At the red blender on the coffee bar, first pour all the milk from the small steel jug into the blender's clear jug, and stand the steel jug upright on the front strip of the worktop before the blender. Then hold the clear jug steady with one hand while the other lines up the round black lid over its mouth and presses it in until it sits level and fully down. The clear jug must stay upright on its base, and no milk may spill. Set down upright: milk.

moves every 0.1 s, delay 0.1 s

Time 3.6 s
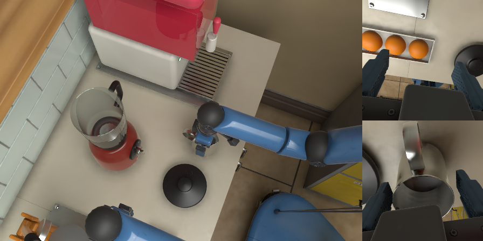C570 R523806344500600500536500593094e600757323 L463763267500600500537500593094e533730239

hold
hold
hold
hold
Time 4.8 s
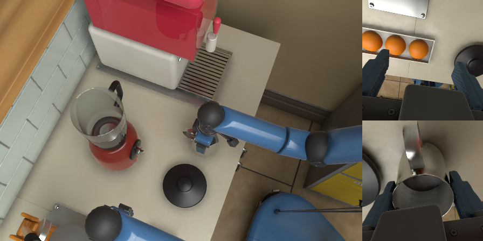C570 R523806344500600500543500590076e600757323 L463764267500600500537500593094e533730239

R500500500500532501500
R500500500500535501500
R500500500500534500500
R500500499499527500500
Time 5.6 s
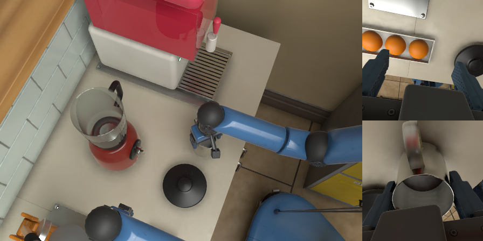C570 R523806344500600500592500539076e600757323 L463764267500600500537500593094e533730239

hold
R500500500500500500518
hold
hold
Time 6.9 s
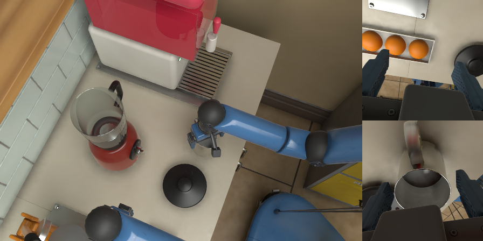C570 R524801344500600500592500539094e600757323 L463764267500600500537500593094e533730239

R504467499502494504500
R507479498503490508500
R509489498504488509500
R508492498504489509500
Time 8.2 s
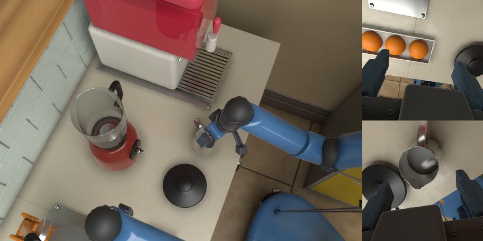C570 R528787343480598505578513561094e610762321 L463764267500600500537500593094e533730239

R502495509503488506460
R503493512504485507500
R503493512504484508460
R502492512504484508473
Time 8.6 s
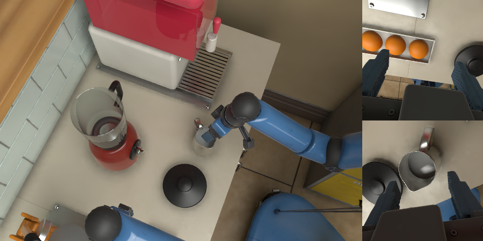C570 R529785346471596505565516574064e614764321 L463764267500600500537500593094e533730239

R503492511504483508500
R503492511504483508500
R503493511504484508500
R503495511504484508500
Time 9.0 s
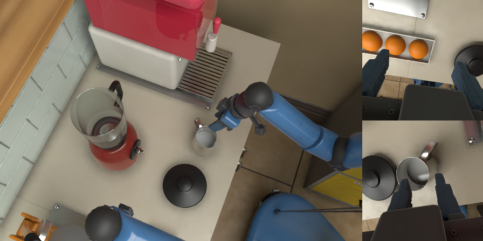C570 R530781352459591501542518589037e619765322 L463764267500600500537500593094e533730239

R503499511504483508500
R503505511505483508500
R504511511505484508500
R504514511504484508500
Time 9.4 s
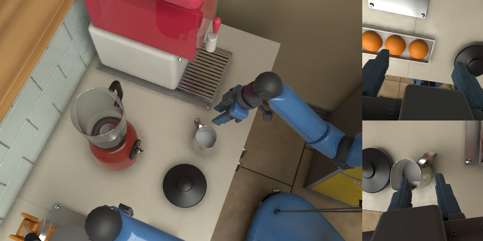C570 R531781357448585495516515598037e623766323 L463764267500600500537500593094e533730239

R503515510504483508500
R504516510504483508500
R504515510504483508500
R504515510504484508500
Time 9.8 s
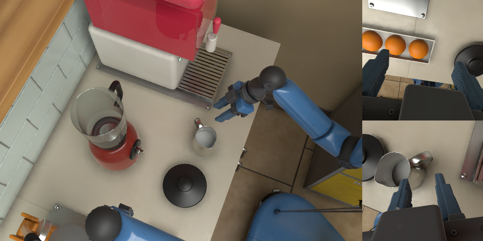C570 R532788361441579485489510599037e627767323 L463763267500600500537500593094e533730239

R504513510504486507500
R504511508503487506500
R503509506503490505500
R502506504502494503500
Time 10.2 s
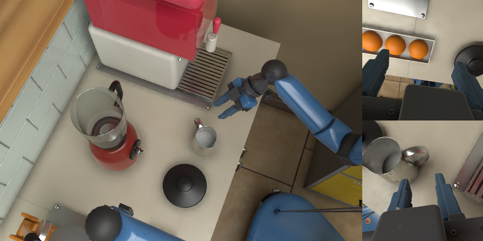C570 R534794365437573475466503594037e628766326 L463763267500600500537500593094e533730239

R501503502501497501500
hold
hold
hold
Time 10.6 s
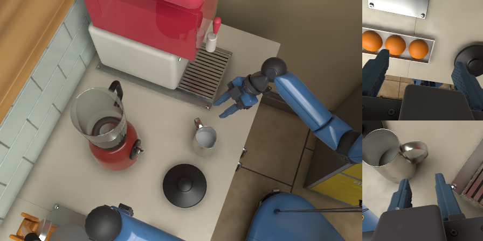C570 R534796367436572473460500592037e627766327 L463764267500600500537500593094e533730239

R497502499499500503500
R493505498497500507500
R488508498495500511500
R485509498494500514500
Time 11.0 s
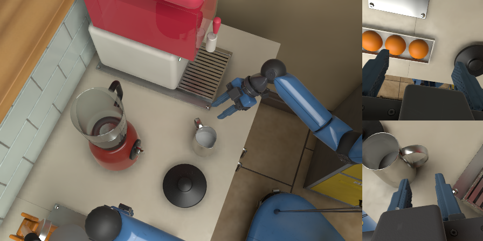C570 R532797366431566470460500592037e628766327 L463764267500600500537500593094e533730239

R485510498494500516500
R485510499494500516500
R484509498494500515500
R483509497495500513500
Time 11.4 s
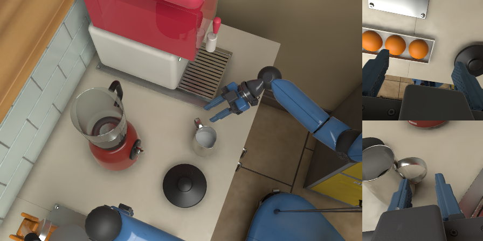C570 R525802365419546464460500592037e627766328 L463763267500600500537500593094e533730239

R480510494497500508500
R478509492
R478508491
R481507492
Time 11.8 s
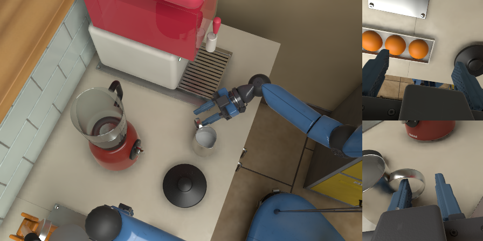C570 R516806362415536463460500592037e623765331 L463764267500600500537500593094e533730239

R486505494
R491503496
R495501498
R499500499
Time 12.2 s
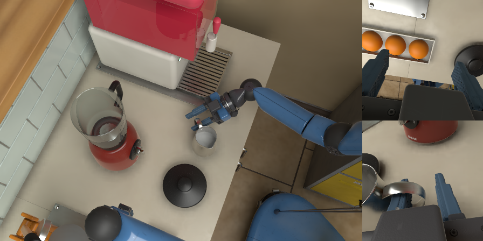C570 R510808360415536463460500592037e619763332 L463764267500600500537500593094e533730239

hold
hold
R500500500500500500463
hold
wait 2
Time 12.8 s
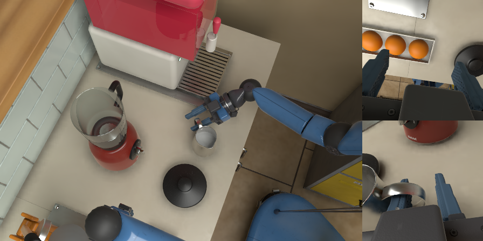C570 R510808360415536463460500592033e618763332 L463764267500600500537500593094e533730239

hold
hold
R501499499
hold
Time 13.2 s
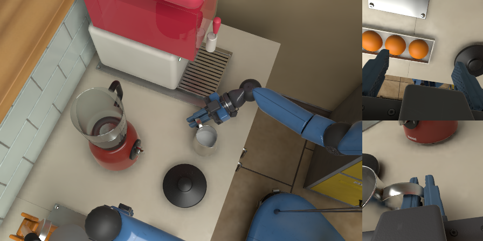C570 R510808360414536463460500592010e618763332 L463764267500600500537500593094e533730239

hold
hold
R500493500
R500486500
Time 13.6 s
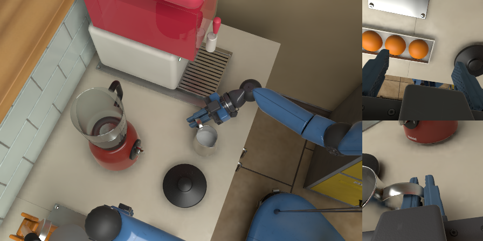C570 R510808359414536463460499592010e618763332 L463764267500600500537500593094e533730239

R500473500499501500500
R500461500499502500500
R497454501499504500500
R495453502499506500500
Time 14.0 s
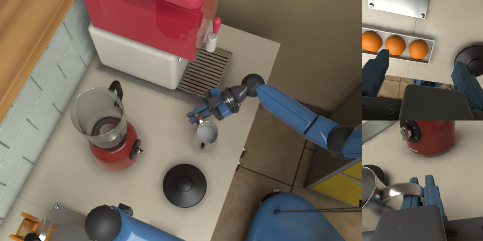C570 R509795360414537465462499593010e621764330 L463764267500600500537500593094e533730239

R492451504499509501500
R490449505499511501500
R490447505499512500500
R490447505499512500500
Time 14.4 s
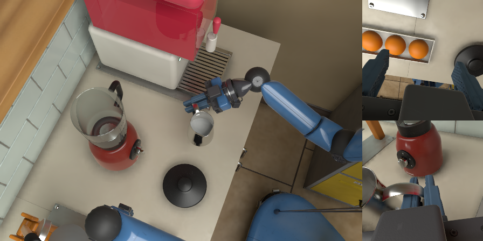C570 R506774362409536478476499597010e622765327 L463764267500600500537500593094e533730239

R490447505499512500500
R490447505499513500500
R490447505499513500500
R490448505499512501500
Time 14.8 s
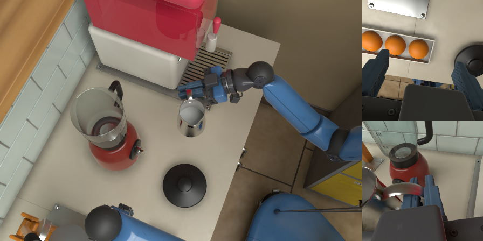C570 R501751364407536496495499600010e618764328 L463764267500600500537500593094e533730239

R490447505499512501500
R490447505499513500500
R490448505499513500500
R489450505499512500500
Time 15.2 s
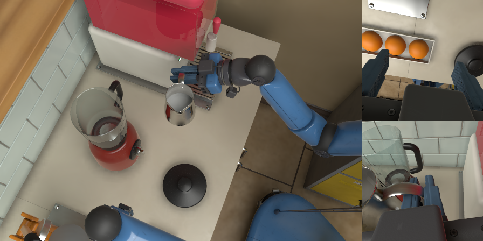C570 R496728367408536514514499599010e607759330 L463764267500600500537500593094e533730239

R484456506500510500500
R476466508500507500500
R467478510502505500500
R459487512503503500500
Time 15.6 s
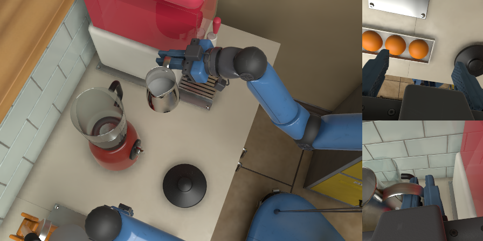C570 R487711370411536527528497596010e592750333 L463764267500600500537500593094e533730239

R454494513503501499500
R452497514504499499500
R454497513505499499500
R458496512506499498500
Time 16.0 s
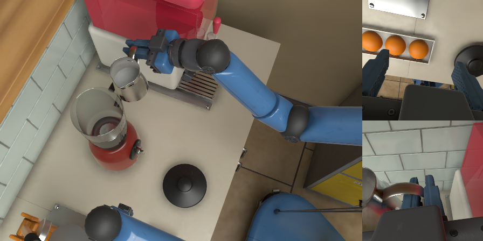C570 R466709376412536531529490595010e579739335 L463764267500600500537500593094e533730239

R467493509508499497500 L501499499
R478490507510500497500
R489487505511500497500
R497487502511499497500
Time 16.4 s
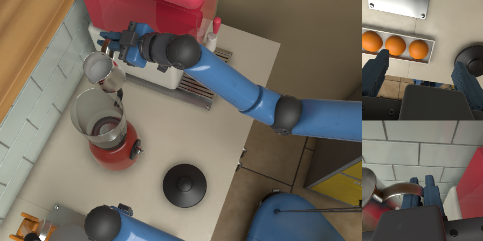C570 R453706379414535536529475593010e570727336 L463764267500600500537500593094e533730239

R501489501509499497500
R502491501506500498500
hold
hold
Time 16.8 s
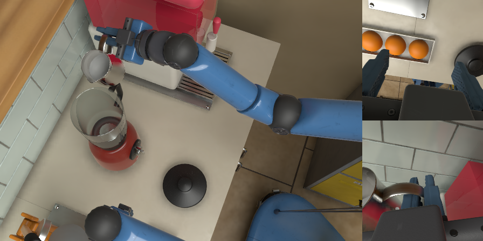C570 R452702380415533540527462589010e568724336 L463764267500600500537500593094e533730239

hold
R501497499503500499500
R502494499507500497500
R502492497510500495500
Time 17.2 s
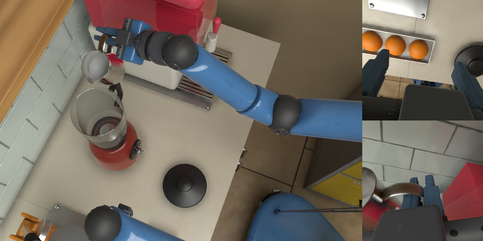C570 R452702380415533541526458587010e568724335 L463764267500600500537500593094e533730239

R502492496512500495500
R501495495514500494500
R501497495514500494500
R501498494513500495500
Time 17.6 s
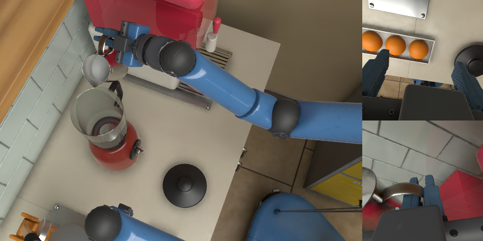C570 R452700379418531548522439577010e567723333 L463764267500600500537500593094e533730239

R501498494512500495500
R500498493511500495500
R500497493511500495500
R500497493511500496500
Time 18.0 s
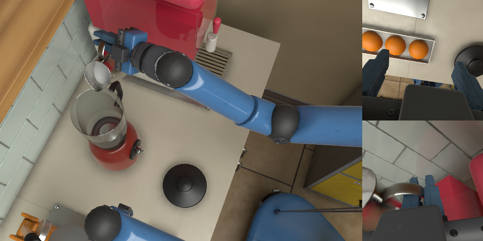C570 R452700376420528554516425564010e566724330 L463764267500600500537500593094e533730239

R500497492510500496500
R500498492509500496500
R500497493509500496500
R499497493509500497500
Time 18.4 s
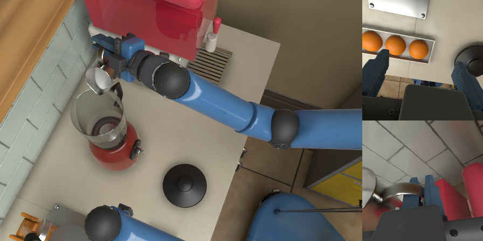C570 R452699373422524558511415551010e566725327 L463764267500600500537500593094e533730239

R499497492509500497500
R499498492510500497500
R499497491510500497500
R499498491509500497500
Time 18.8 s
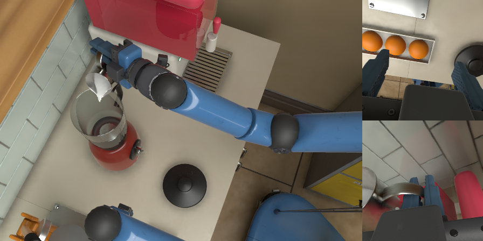C570 R451699370423519561507407537010e566725324 L463764267500600500537500593094e533730239

R498498491509500497500
R498497491510500497500
R498496490510500497500
R498496490510500496500
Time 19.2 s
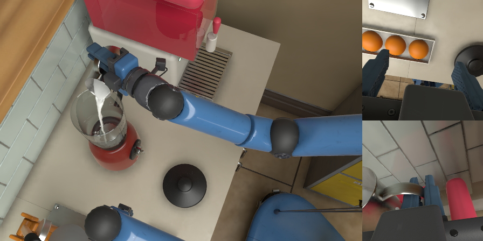C570 R450698366424513563503403523010e566726321 L463764267500600500537500593094e533730239

R498496490510500497500
R498496490509500497500
R498497489509500497500
R498496489510500497500
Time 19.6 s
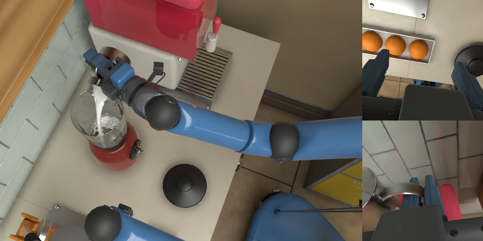C570 R448697362424507565498400508010e566726318 L463764267500600500537500593094e533730239

R498497489510500497500
R498496489510500497500
R497496488511500496500
R497496488512500496500
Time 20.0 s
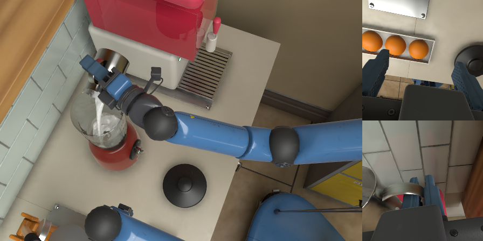C570 R447696357424500565493400493010e566726316 L463764267500600500537500593094e533730239

R497496487512500496500
R496497485512499496500
R496497485513499496500
R497499486513500496500
